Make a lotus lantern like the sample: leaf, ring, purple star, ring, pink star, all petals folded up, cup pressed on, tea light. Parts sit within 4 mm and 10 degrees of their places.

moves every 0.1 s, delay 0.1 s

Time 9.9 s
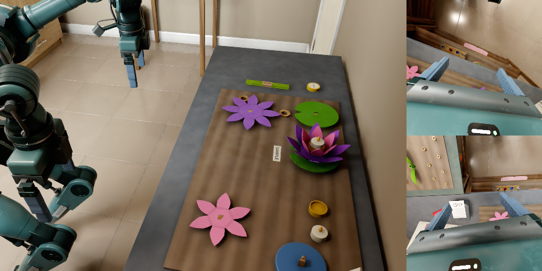C540 R434619351500600499502501600110e361570335 L451627467499600500502500600110e412582530

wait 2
R501501498499500499500
R502502496498499497500
R503504494498498496500
R505505493497496494500
R507506491495495492500
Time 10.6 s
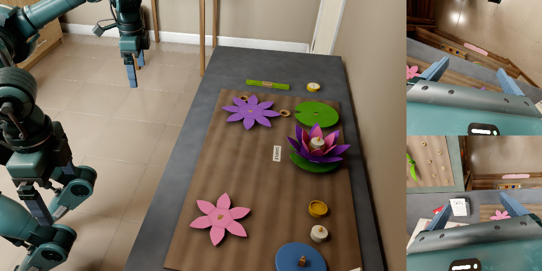C540 R435621349506600496499504600110e359571334 L451627467499600500502500600110e412582530

R509507490494494490500
R510507489493493488500
R512507490493491487500e487508493
R515505492492489485500e487509493
R517504495491487483500e486513491
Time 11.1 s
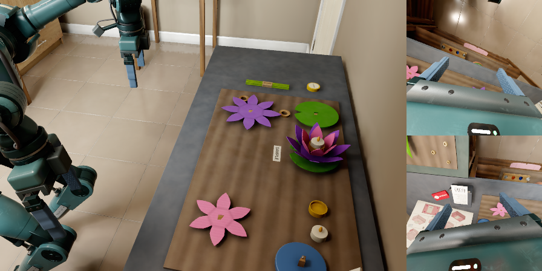C540 R442624344529595487487517598110e354576330 L451627467499600500502500600110e412583530

R518502500490485481500e485517489
R520498505490483479500e485519489
R521493512490481477500e486520490
R522487517489479476500e487520491
R522479520489479474500e488522491
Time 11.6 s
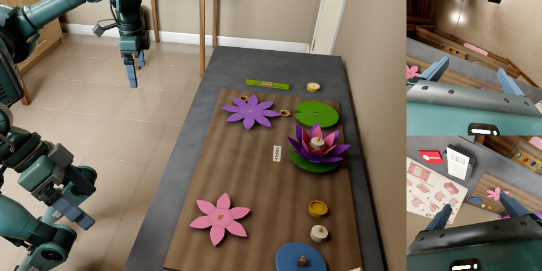C540 R452622348567573488469543585110e347585324 L451627467499600500502500600110e412582530

R521471520489481472500e491522493
R520463519489483470500e492521494
R517457517489484470500e492519495
R513453517490485470500e495518496
R508452519489484470500e495518496
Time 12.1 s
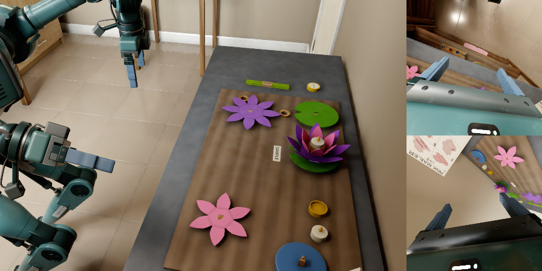C540 R461602358596527504477573564110e342595321 L451627467499600500502500600110e412582530

R502454523487483471500e496518496
R495459529486481473500e498518497
R488466535484480475500e499518497
R483474540482479477500e502518498
R478483544480478479500e503518498
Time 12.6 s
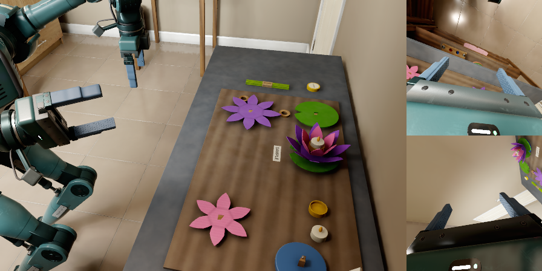C540 R457582374592486537499593538110e342604319 L451627467499600500502500600110e412582530

R475494545478478481500e504517498
R473503545476478483500e506515499
R472514543475478486500e507515499
R473524540473479489500e508516499
R474532535471481491500e509514500 Le499498501
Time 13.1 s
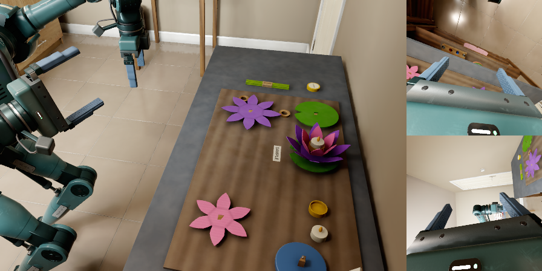C540 R443586397565487575520598499110e344612319 L451627467499600500502500600110e412582530

R477539529470483492500e511512500
R480543522470485493500
R485546514470488495500
R489548507469490496500
R493546500469492497500
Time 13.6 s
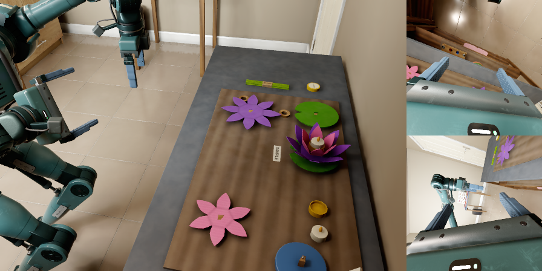C540 R434608407545526586537582456110e350617320 L451627467499600500502500600110e412582530

R497543493470495498500
R501540488471497498500
R504536484473499498500
R506530481474501499500e511501501
R507525479476502499500
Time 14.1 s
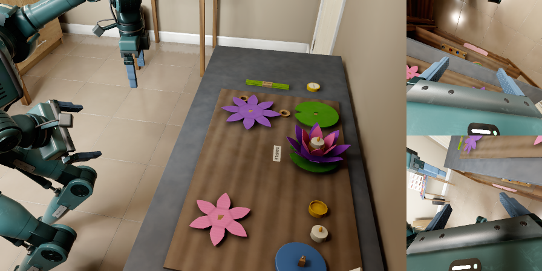C540 R435628401544563564543549424110e356620321 L451627467499600500502500600110e412582530

R508519478477503498500
R508516478479504498500
R508512479482504498500
R508508480484504498500
R507505482486504498500
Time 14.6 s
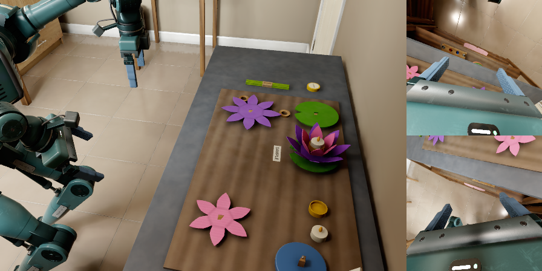C540 R439636390550579536538517409110e361621322 L451627467499600500502500600110e412582530

R506503484488504498500
R505502487491504499500
R504501490493503499500
R502500493495502499500
R501500496497501499500
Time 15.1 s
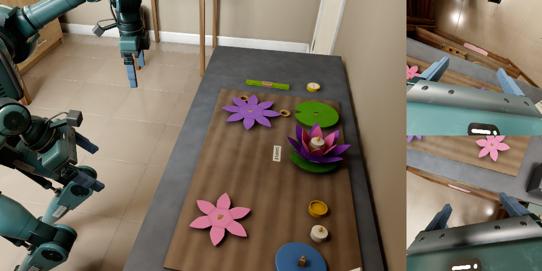C540 R442637384554582520533501406110e364621323 L451627467499600500502500600110e412582530

hold
R500500499
hold
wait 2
B506499504
B516498511
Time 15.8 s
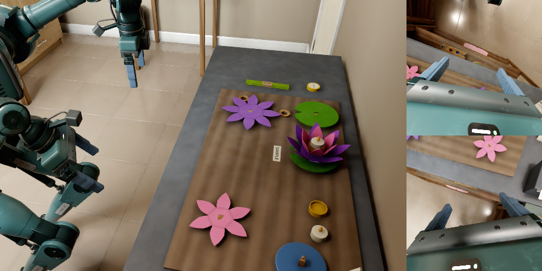C540 R442637384555582519533500406110e365621323 L451627467499600500502500600110e412582530

B529497521
B541496529
B551495536
B559494541
B564494545
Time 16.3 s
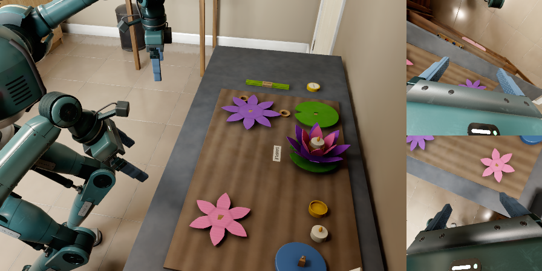C540 R472637394552582525543500410110e401621326 L472627478499600500491500600110e425582537

B566494547
B566494548
B563494546
B558494541
B551495536
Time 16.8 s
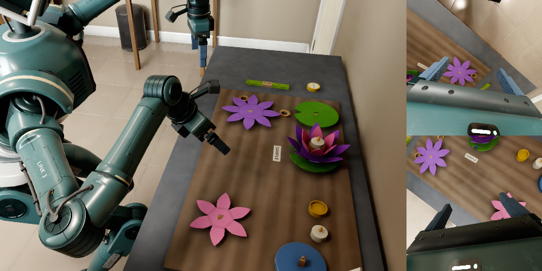C540 R514637416547582533557500418110e455621337 L500627499499600499475500597110e444582549

B541496529
B529497521
B517498513
hold
hold
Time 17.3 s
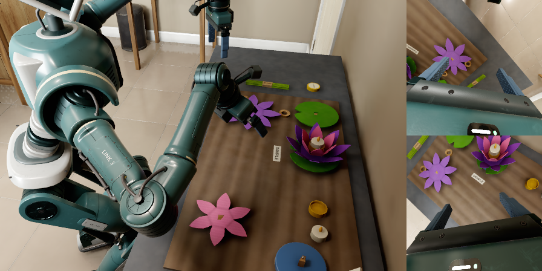C540 R530637428545582536563500422110e477621344 L510627509499600499468500595110e451582555

hold
hold
hold
hold
R502501492500502502460 L498502503500491498460
R505503481500505505460 L496505507499481496460
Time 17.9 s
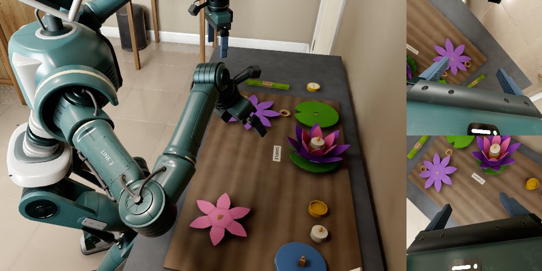C540 R529637427545582536563500422110e476621344 L509627509499600500467500594109e450582556

R510506466500509510460 L494506511498474495460
R513508455500513513460 L493506512497470495460
R515509448500516514460 L493507512497468494460
R516509445499516514460 L492508512496467494460
R516509444498516514465 L492508512495467495460e482497517
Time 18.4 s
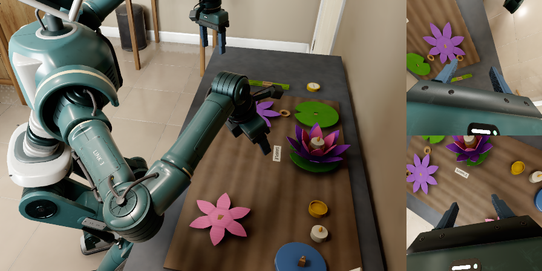C540 R536641406534590527544511411067e469618339 L506630515510600499425508566064e442582565

R516509444497517514500 L493507512495468495460
R516509445497518513500 L492507512494468495460
R516509446496518512500 L492507513493468495460
R516508445495517512500 L493507513492468495467
R517508444494518512500 L493507512492468495500
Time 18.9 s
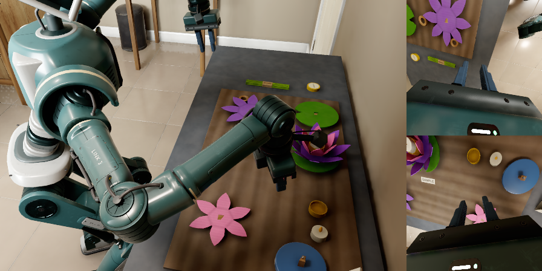C540 R545645377518597515511513401036e472618341 L502634521521598497403521513019e433582573

R517510444493520512500 L493508512491468495500e480502514
R516512447493520511500 L493507513490468495500e479501513
R513518455494515508500 L492507512489469495500
R510524466495509505500 L492506512489469495500
R507524481497504502500 L492507512488469495500
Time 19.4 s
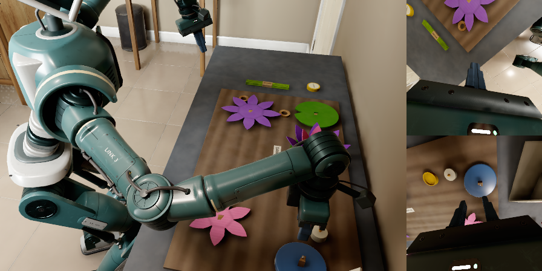C540 R553653351501600502479503402036e481620348 L498638527532595496415527454000e422584580

R504520493 L493507513487469495500
R501512499 L492508513486470496500
R500505501 L492507512486470496500
L492507512485471496500
L493507512485471496500e479509509
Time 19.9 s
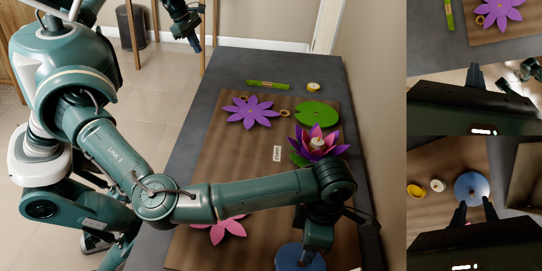C540 R555660348500600500477500403036e481622348 L493642534543590495455517412000e411591586

L494506511486475497500
L495504508488480497500
L497503505493488498500
L499501502
hold
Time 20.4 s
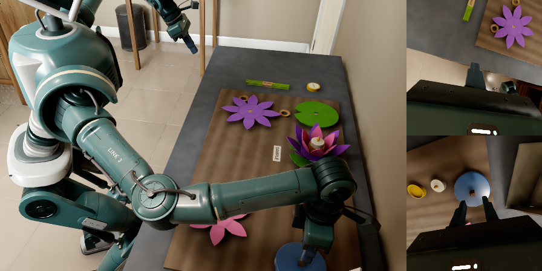C540 R555660348500600500477500403036e481622348 L491644538550586494489500401000e405594588

hold
R501505502
R501512503
R501518504
R501521503
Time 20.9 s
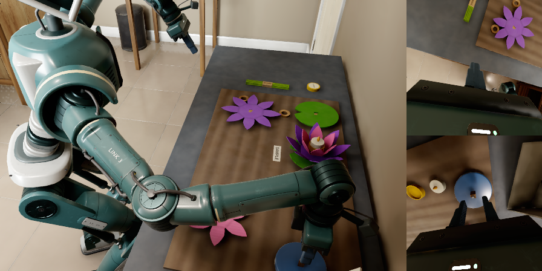C540 R555664349500600500477500403036e481623348 L491644538550587494489500401000e405594588

R500523502
R500522500
R500517499
R500512500
R500507501
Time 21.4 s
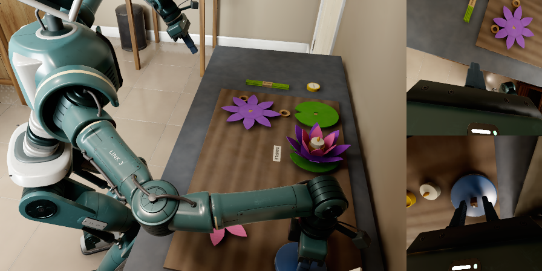C540 R555674349500600500477500403036e480626348 L491644538550587494489500401000e405594588

R500502500500501500473
hold
hold
R500500500
hold
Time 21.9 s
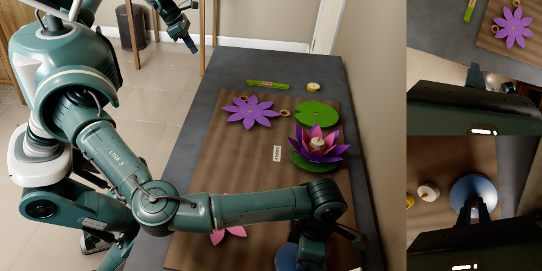C540 R555675349500600500477500403014e480626348 L491644538550587494489500401000e405594588

hold
hold
R500500500500500500495
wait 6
R500499500
R500493500
R500485502500499500500
R497480510500496500500
R494479518500491500500
R494485521500481500500
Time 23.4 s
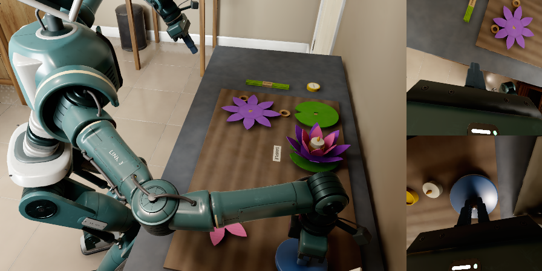C540 R554669352500600500480500402014e479624347 L491644538550587494489500401000e405594588

R494491519500472500500
R494496520500468500500
R493497521501467500500
R492498524501467500500
R492498526501467500500
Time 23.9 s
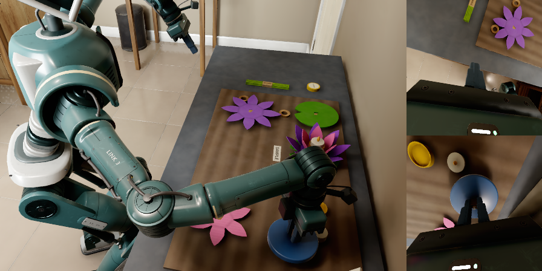C540 R551666362500600500532500405014e478624346 L491644538550587494489500401000e405594588

R492499527500467500500
R492499527500467501500
R491499528501466501500
R491498528501467500500
R491499528501467500500
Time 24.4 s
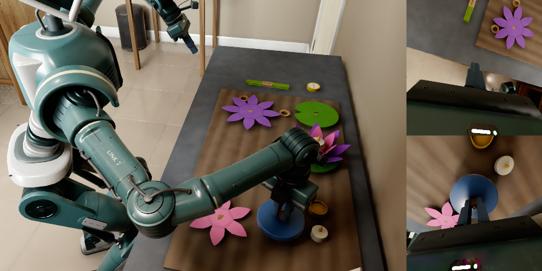C540 R546666377500600500581500441014e478625346 L491644538550587494489500401000e405594588

R492499528501466500500
R492499528500466500500
R491499528500467500500
R491499528501467500500
R492499528501467501500
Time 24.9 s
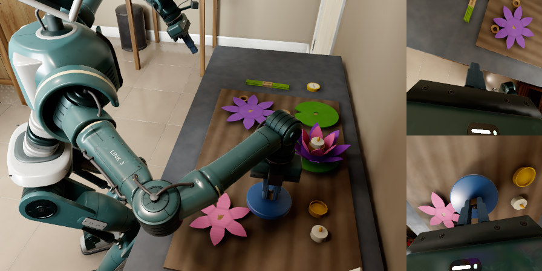C540 R541666391500600500600500498014e481626349 L491644538550587494489500401000e405594588

R492498527500467500500
R492498528500467500500
R491499528501467500500
R492499528501467501500e509500509
R492499526501467501500
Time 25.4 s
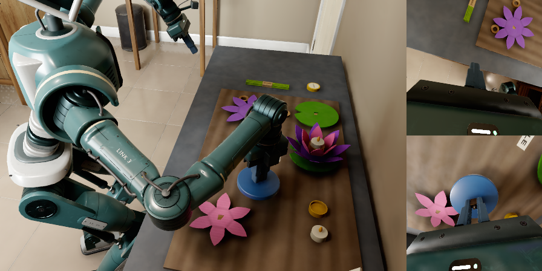C540 R536666406500600500583500556014e486628354 L491644538550587495489500401000e405594588

R493499525501467500500
R493501523500467500500
R494502522500467500500
R494503520501468500500
R494505518501472500500
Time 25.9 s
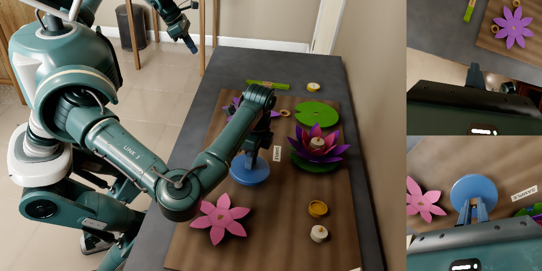C540 R532667419500600500537500593014e490629359 L491644538550587494489500401000e405594588

R494512516500483500500
R495520515
R497519509
R499512503
R501506500
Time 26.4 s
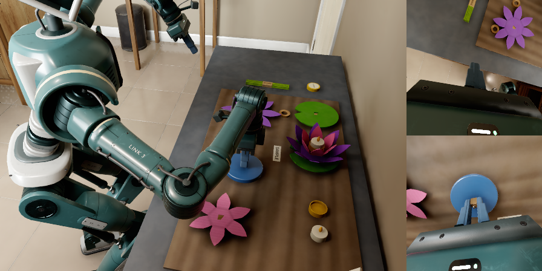C540 R530674425501600500517500599014e491632362 L491644538550586494489500401000e405594588

R501506500500500501520
hold
hold
hold
hold
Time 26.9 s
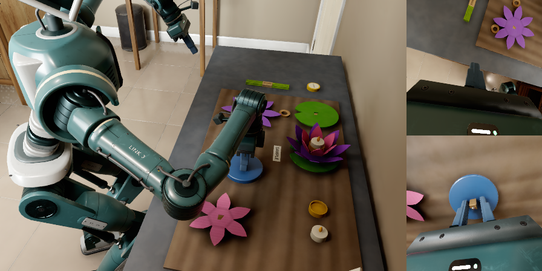C540 R530675425500600500517500599034e491633362 L491644538550587494489500401000e405594588

hold
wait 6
R500496500
R500490500
R500480500
R500475500e505488502
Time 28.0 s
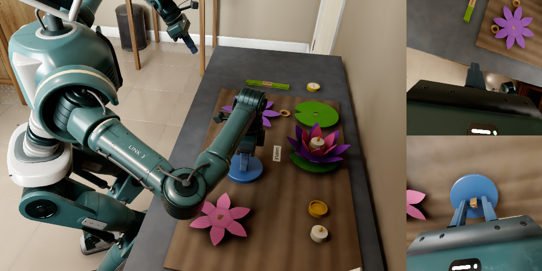C540 R530673425500600500517500599034e491631362 L491644538550587494489500401000e405594588

R500478500e504486500
R500485500e503488500
R500493500e502492500
Re500498499
hold
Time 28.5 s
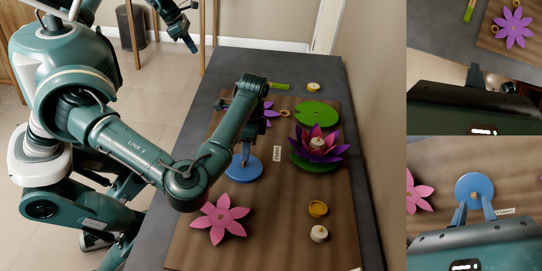C540 R530664425500600500517500599034e492627362 L491644538550587494489500401000e405594588

R500500500
hold
B500503497
B501507491
B503512484
B505517477
